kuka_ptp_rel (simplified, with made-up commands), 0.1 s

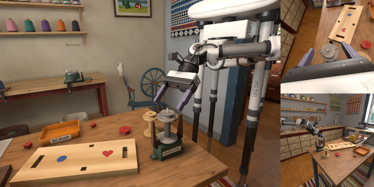R joints -75 99 84 142 125 67 -72, 707 4 198, 75 -7 -66, -10 -100 -1, 90. Torso joints 637. Base. Camera 1096 280 385, -66 -69 -30, -71 70 -5

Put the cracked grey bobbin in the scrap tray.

PTP_REL {A1 0.44, A2 -0.98, A3 1.84, A4 -0.15, A5 2.20, A6 -0.11, A7 -0.42}
GRIP(85.7)
